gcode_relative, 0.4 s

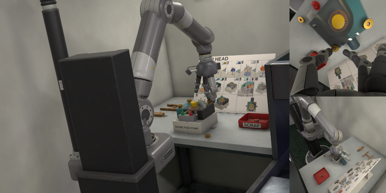R 625 -85 130, 0 0 -100, 79 61 0, 32, tips 0 -29 176, 30 123 159, 0 27 178, -30 122 159. Camera -987 -661 597, 84 48 -24, 46 -87 -16

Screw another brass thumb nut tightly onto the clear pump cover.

G91 G1 X-11.8 Y-2.3 Z-1.9 A0.0 B0.0 C0.0 S33.4
M100 (index) 0.0 1.0 -1.2
M100 (ring) 0.0 1.7 -0.8
